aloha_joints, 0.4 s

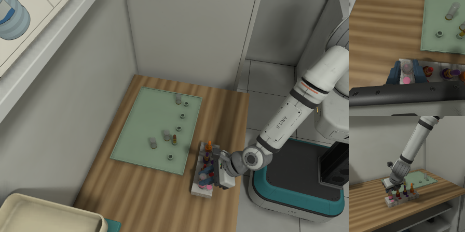R joints -54 53 95 -91 25 -55, 534 494 853, 63 15 -77, 23 -97 0, 25. Torso joints 535. Camera 513 875 1713, 18 -57 -80, -96 -28 -1
[-0.942, 0.919, 1.663, -1.591, 0.430, -0.966, 0.23, 0.535]

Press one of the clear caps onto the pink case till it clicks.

[-0.942, 0.932, 1.659, -1.609, 0.431, -0.947, 0.36, 0.536]
